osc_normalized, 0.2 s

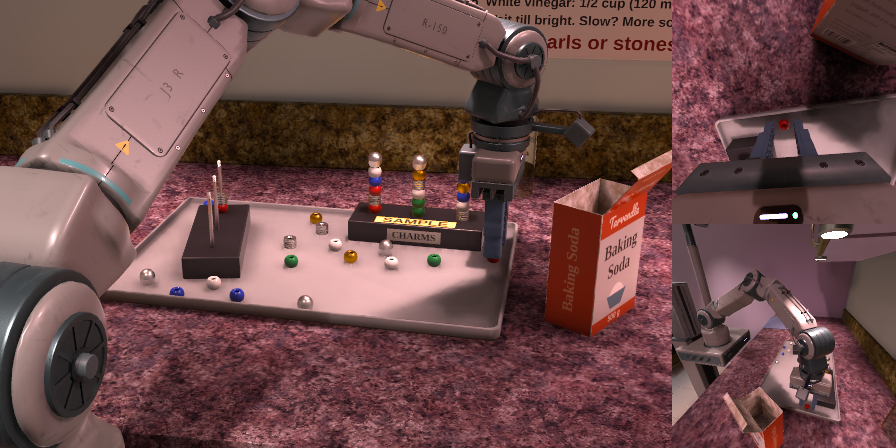R 624 -321 31, 0 0 -100, -99 14 0, 28. Base. Camera -440 -298 494, 91 14 -39, 15 -99 -1

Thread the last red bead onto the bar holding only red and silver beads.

[0.000, -0.002, -0.051, 0.000, 0.000, 0.000, 0.49, 0.000, 0.000, 0.000]
